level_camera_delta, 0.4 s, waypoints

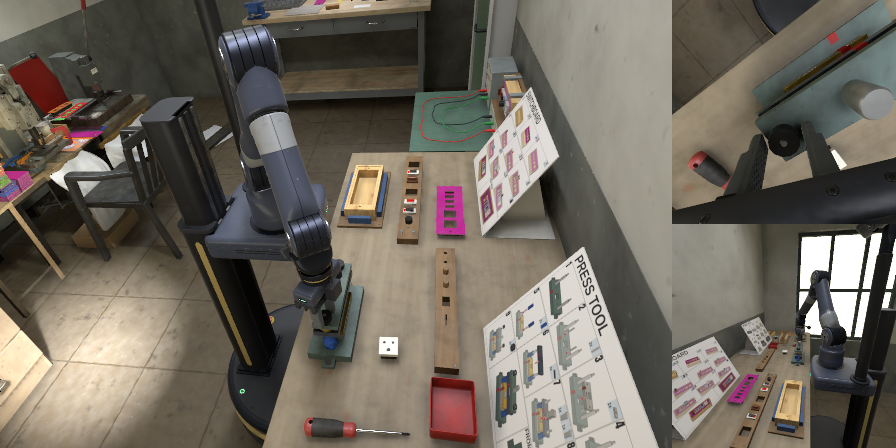R -109 713 585, 0 100 0, 47 0 88, 37. Base. Camera 1680, -7 62 78, 99 12 0

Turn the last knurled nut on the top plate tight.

R500500499500488500500
